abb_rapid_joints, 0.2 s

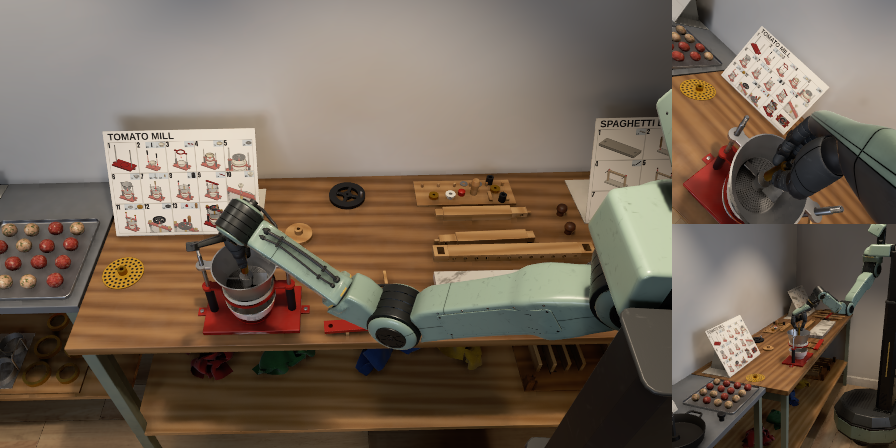R joints -74 48 74 -31 -99 47, 369 665 1016, 0 0 -100, 96 26 0, 7, tips 20 41 149, 31 66 149, 9 68 149, -14 51 68. Torso joints 623. Base. Camera -423 375 1948, 70 7 -72, 8 -100 -2
MoveAbsJ [-74.1,48.3,73.9,-31.4,-99.4,47.1], vmax, fine, tool0;
g_MoveTo 6.8;
Set_thumb [19.6,41.4,148.8];
Set_index [30.8,66.4,149.3];
Set_middle [8.7,68.1,149.2];
Set_ring [-14.2,51.4,67.7];
Set_torso [622.9];
Set_base [0.0,0.0,0.0];

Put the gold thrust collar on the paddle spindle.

MoveAbsJ [-74.1,47.5,73.4,-31.3,-98.2,47.8], vmax, fine, tool0;
g_MoveTo 0.0;
Set_thumb [20.6,51.4,145.8];
Set_index [29.8,61.4,148.2];
Set_middle [7.7,62.1,147.2];
Set_ring [-14.3,51.4,67.6];
